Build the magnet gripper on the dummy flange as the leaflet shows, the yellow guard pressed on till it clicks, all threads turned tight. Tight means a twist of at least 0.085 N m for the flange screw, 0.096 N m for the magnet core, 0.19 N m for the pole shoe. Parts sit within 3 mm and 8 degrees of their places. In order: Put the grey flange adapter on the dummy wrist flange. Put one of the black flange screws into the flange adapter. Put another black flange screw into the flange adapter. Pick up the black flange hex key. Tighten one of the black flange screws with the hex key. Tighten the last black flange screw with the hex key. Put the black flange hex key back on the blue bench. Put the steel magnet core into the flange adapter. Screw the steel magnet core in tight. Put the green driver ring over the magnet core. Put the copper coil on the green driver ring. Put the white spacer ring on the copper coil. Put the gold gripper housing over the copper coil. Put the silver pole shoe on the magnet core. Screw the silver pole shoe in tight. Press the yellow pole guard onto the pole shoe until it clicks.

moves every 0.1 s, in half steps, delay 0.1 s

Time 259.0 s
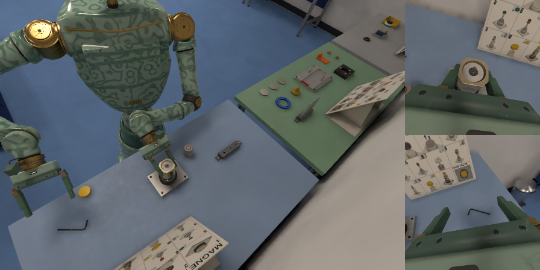C554 R399674298540557429413500451110e316627371 L486689339554555436423501437054e504678424

hold
L500500500498500499516
hold
hold
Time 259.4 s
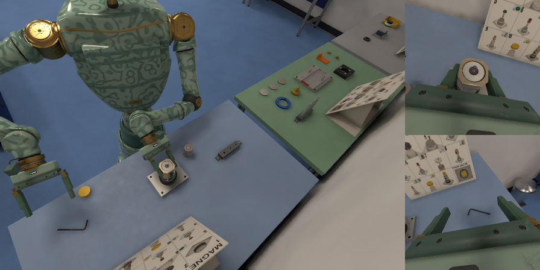C554 R399674298540557429413500451110e316627371 L486689339554554435423501437070e504678424

hold
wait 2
Le516488489
L497498501e537468471
L498498499e548454462
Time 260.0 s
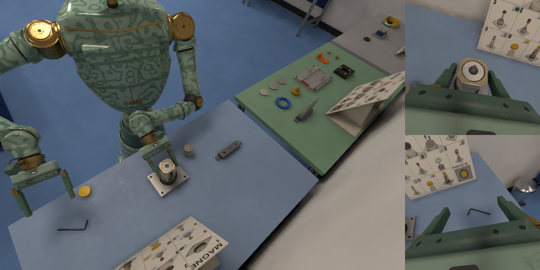C554 R399674298541557429413500451110e316627371 L486690339554554435423501436070e508675421

L498498499499502502500e546446458
L498498499e543440458
L498498499e535434456
L498498499e529428454
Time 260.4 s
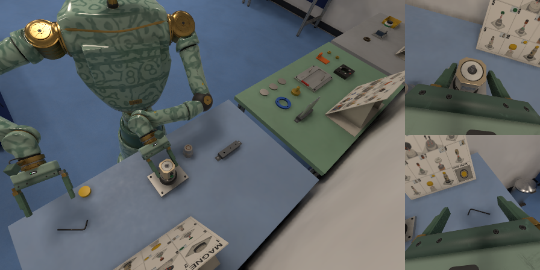C554 R399674298540557429413500451110e316627371 L486690339553554435423500437070e517662412

L498498499e523422453
L497498501502502501500e515416453
L496498500e505410454
L497500501e498430466
